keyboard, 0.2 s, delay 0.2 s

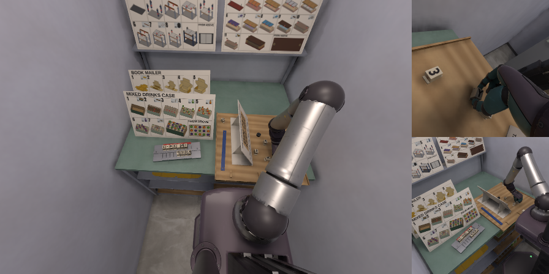R 411 809 356, 0 100 0, 34 0 -94, 13, tips 15 27 124, 15 66 125, 6 43 74, -10 41 66, -21 39 60. Base. Head 3 57. Camera 842, 0 84 54, 100 0 0

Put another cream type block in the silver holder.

> r3 x13 thumb 1 6 -2 index 1 -4 -2 middle 0 0 -2 ring 0 0 -1 little 1 0 -1
